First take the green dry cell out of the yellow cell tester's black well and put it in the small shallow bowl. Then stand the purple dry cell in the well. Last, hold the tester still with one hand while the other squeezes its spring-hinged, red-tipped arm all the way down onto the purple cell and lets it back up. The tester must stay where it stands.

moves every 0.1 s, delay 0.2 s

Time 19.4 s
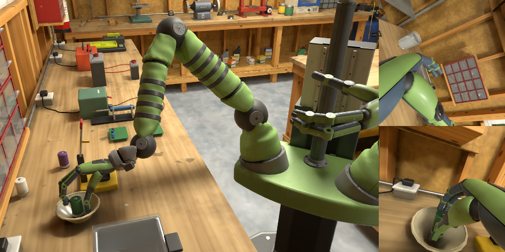C526 R420654443459584465410456499052t515507646i523575644m506575644e490550525 L556554395413494548548473584118t515527641i523390644m506390644e690530447

R515443510500503501500
R526444519499505500500
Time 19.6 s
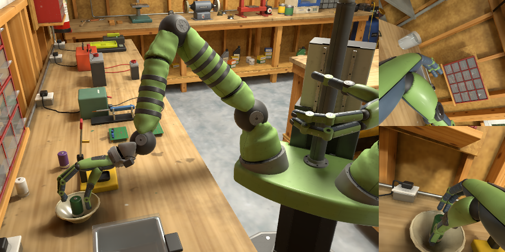C526 R420649443459584465410456499057t515505646i523577644m506578644e495546526 L556554395413494548548473584118t515527641i523390644m506390644e690530447

R537453530499506500500
R544463540499506500500
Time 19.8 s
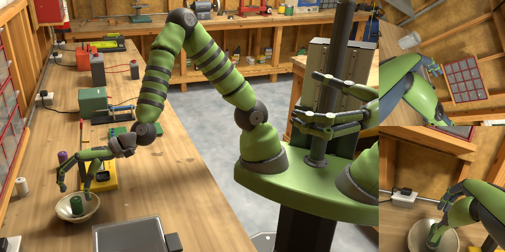C526 R422640444458584466411455500057t515505646i523577644m506578644e503540528 L556554395413494548548473584118t515527641i523390644m506390644e690530447

R546471547500506500500
R543476553500506500500
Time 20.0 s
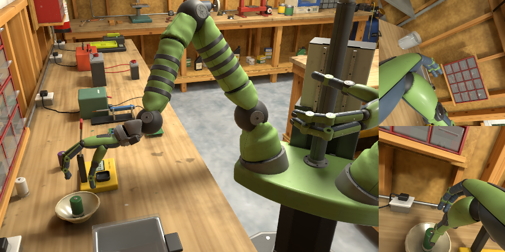C526 R428632449457584466411455504057t515505646i523577644m506578644e513534532 L556554395413494548548473584118t515527641i523390644m506390644e690530447

R535477559500507500500e576478519
R524479564500507499500e576483516
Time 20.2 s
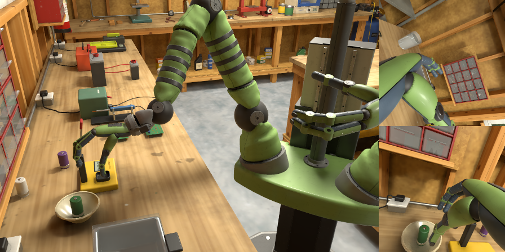C526 R435628456455583468411455507057t515505646i523577644m506578644e524530535 L556554395413494548548473584118t515527641i523390644m506390644e690530447

R509482567500507499500
R495486568500506499500
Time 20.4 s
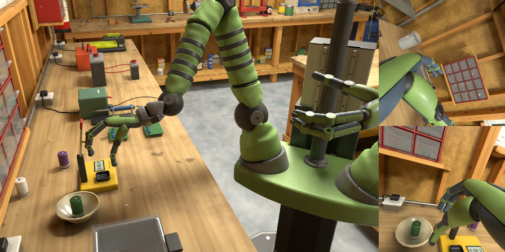C526 R441624465454583469411455510057t515505646i523577644m506578644e537527538 L556554395413494548548473584118t515527641i523390644m506390644e689529447

R480492566500506500500
R468498562500506500500
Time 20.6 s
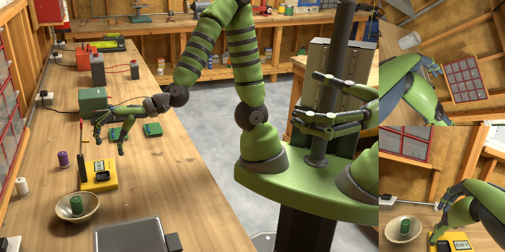C526 R443622476453583470412455513057t515505646i523577644m506578644e546525539 L556554395413494548548473584118t515527641i523390644m506390644e689530447

R457504555500507500500
R449509548500506500500
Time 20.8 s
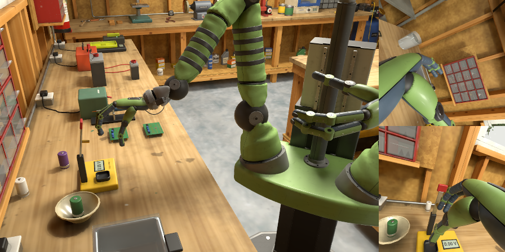C526 R440620486453583472412455516057t515505646i523577644m506578644e549525541 L556554395413494548548473584118t515527641i523390644m506390644e690530447

R442511540500506500500
R438513534500506500500
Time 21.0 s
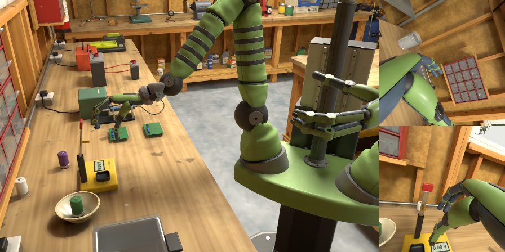C526 R433621495452583473412456519057t515505646i523577644m506578644e545526541 L556554395413494548548473584118t515527641i523390644m506390644e690530447

R435512528500507500500
R435513524500507501500
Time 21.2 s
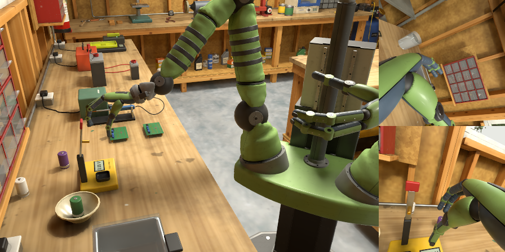C526 R424623501451584475413456522057t515505646i523577644m506578644e537527541 L556554395413494548548473584118t515527641i523390644m506390644e690530447

R439518520500507501500
R446524516499506501500
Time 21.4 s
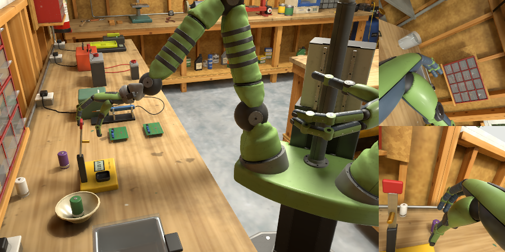C526 R414625506451584476414456525057t515505646i523577644m506578644e528529540 L556554395413494548548473584118t515527641i523390644m506390644e690530447

R461527510
R476526504
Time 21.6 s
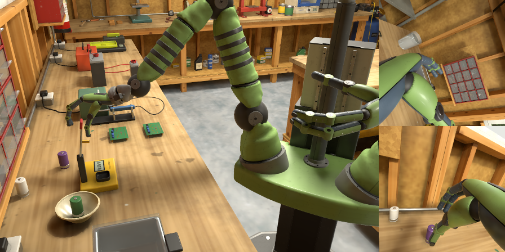C526 R402629510450584478415456529057t515505646i523577644m506578644e520532539 L556554395413494548548473584118t515527641i523390644m506390644e690530447

R490518501500502501500
R497510500
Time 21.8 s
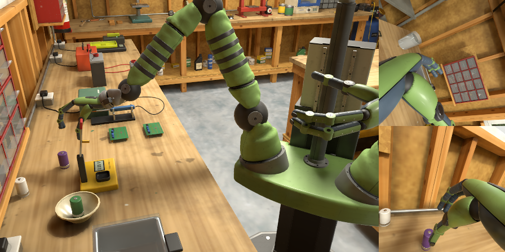C526 R397632511449584479415456530057t515505646i523577644m506578644e513535538 L556554395413494548548473584118t515527641i523390644m506390644e690530447

hold
R501500500500500500500
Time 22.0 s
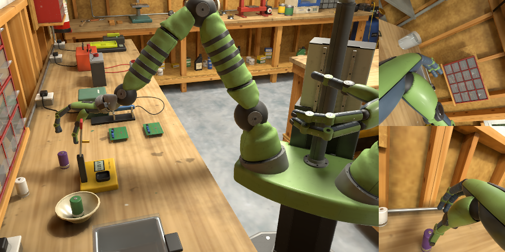C526 R395635511449583479416456531057t515505646i523577644m506578644e511536538 L556554395413494548548473584118t515527641i523390644m506390644e690530447

hold
hold
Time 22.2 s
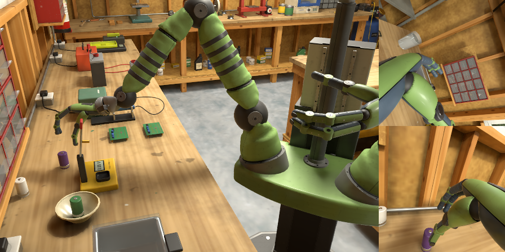C526 R395636511448583479416456531057t515505646i523577644m506578644e511536538 L556554395413494548548473584118t515527641i523390644m506390644e690530447

hold
R497505499
R493513497
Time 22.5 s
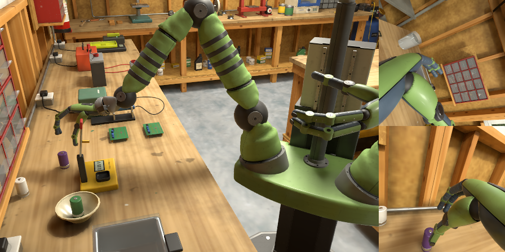C526 R395636511449583479416456531057t515505646i523577644m506578644e511536538 L556554395413494548548473584118t515527641i523390644m506390644e690530447

R487525494
R484535493
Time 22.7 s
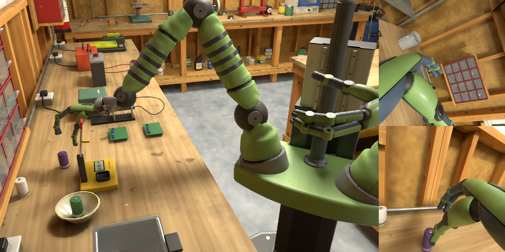C526 R394637510449583479416456531057t515505646i523577644m506578644e509537537 L556554395413494548548473584118t515527641i523390644m506390644e690530447

R485539493
R490539495
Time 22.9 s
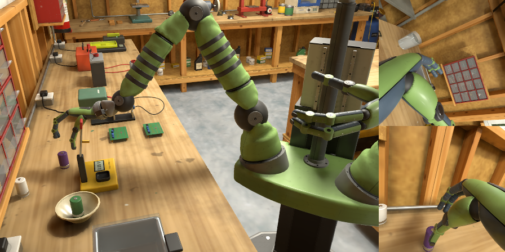C526 R392642509449583479416456531057t515505646i523577644m506578644e504540536 L556554395413494548548473584118t515527641i523390644m506390644e690530447

R495533497
R499525499
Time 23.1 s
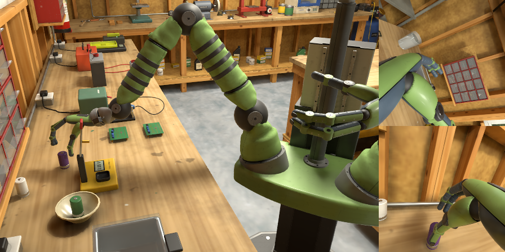C526 R389649508449583479416456531057t515505646i523577644m506578644e499543535 L556554395413494548548473584118t515527641i523390644m506390644e690530447

R501515500
R501507501
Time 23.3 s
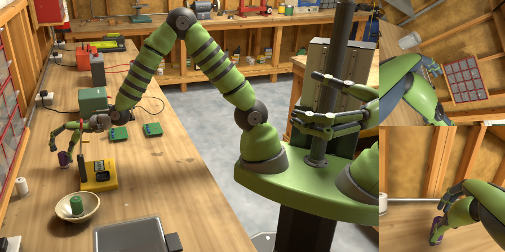C526 R389654508449583479416456531057t515505646i523577644m506578644e495546535 L556554395413494548548473584118t515527641i523390644m506390644e690530447

hold
hold
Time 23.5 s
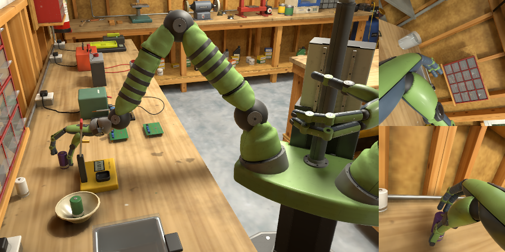C526 R389656508449583479416456531057t515505646i523577644m506578644e494547535 L556554395413494548548473584118t515527641i523390644m506390644e690530447

hold
Rt499505501i500495500m500495500
hold
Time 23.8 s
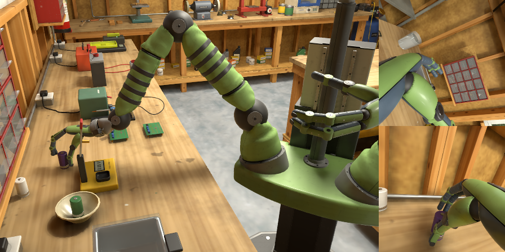C526 R389656508449583479416456531057t515505646i523577644m506578644e494547535 L556554395413494548548473584118t515527641i523390644m506390644e690530447

Rt500505500i500495500m500495500
Rt500504500i500495500m500495500
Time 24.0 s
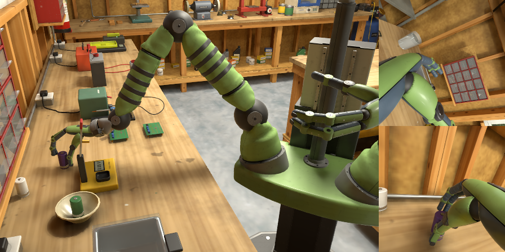C526 R389656508449583479416456531050t515509646i523573644m506574644e494547535 L556554395413494548548473584118t515527641i523390644m506390644e690530447

Rt500504500i500495500m500495500
Rt500505500i500495500m500495500
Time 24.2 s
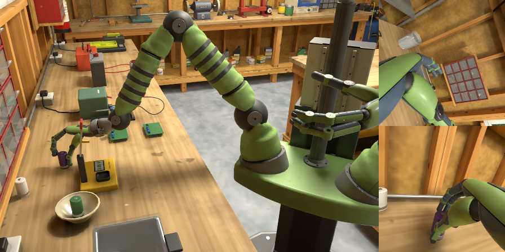C526 R389656508449583479416456531045t515511646i523570644m506571644e494547535 L556554395413494548548473584118t515527641i523390644m506390644e690530447

Rt500505500i500495500m500495500
Rt500499500i500499500m500495500
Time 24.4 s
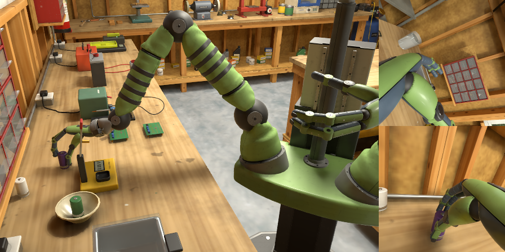C526 R389656508449583479416456531039t515514646i523567644m506568644e494547535 L556554395413494548548473584118t515527641i523390644m506390644e690530447

Rt500501500i499499499m500499499
Rt500507501i499496499m500499499
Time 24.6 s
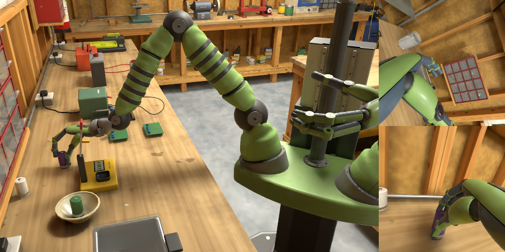C526 R389656508449583479416456531036t515515646i524566644m506566644e494547535 L556554395413494548548473584118t515527641i523390644m506390644e690530447

Rt501515501i499493498m500498499
Rt501516501i499491498m500496499
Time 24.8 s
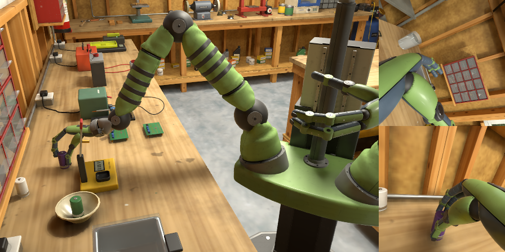C526 R389656508449583479416456531036t515515647i523566644m506566644e494547535 L556554395413494548548473584118t515527641i523390644m506390644e690530447

Ri499490497m500495498
Rt500508500i499492498
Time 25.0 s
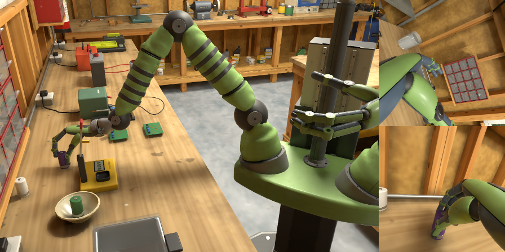C526 R389656508449583479416456531033t515519647i523566644m506567644e494547535 L556554395413494548548473584118t515527641i523390644m506390644e690530447

hold
Ri499493498
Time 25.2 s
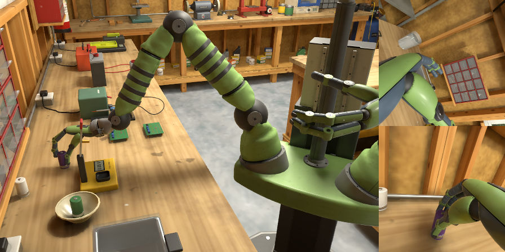C526 R389656508449583479416456531033t515518647i523566644m506566644e494547535 L556554395413494548548473584118t515527641i523390644m506390644e690530447

hold
hold
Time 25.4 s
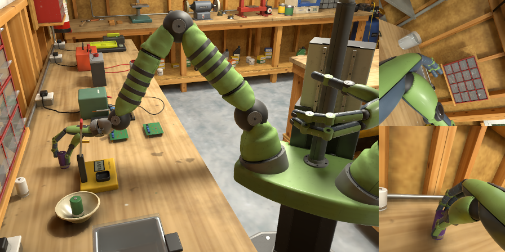C526 R389656508449583479416456531033t514518647i523565644m506566644e494547535 L556554395413494548548473584118t515527641i523390644m506390644e690530447

hold
hold
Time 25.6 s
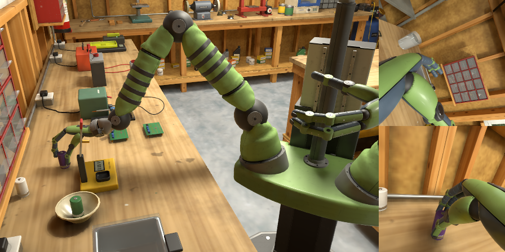C526 R389656508449583479416456531033t514518647i523565644m506566644e494547535 L556554395413494548548473584118t515527641i523390644m506390644e690530447

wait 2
R502490500
R504480500
R510464501500502500500
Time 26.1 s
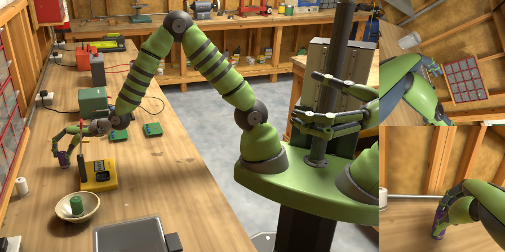C526 R389656508449583479416456531033t514518647i523565644m506566644e494547535 L556554395413494548548473584118t515527641i523390644m506390644e690530447

R518452502500505500500
R527444498500508500500t502510501m500496499
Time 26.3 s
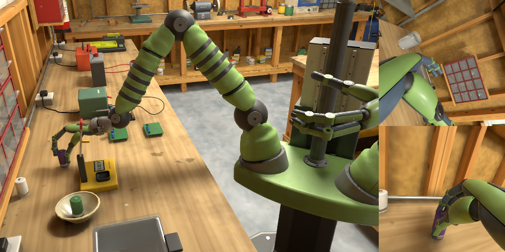C526 R389652508449583479416456531033t514518647i523565644m506566644e497545535 L555554395413494548548473584118t515527641i523390644m506390644e690530447

R535443491500510501500t502511501i499492498m500495499
R543453479500511500500t502513500i499491497
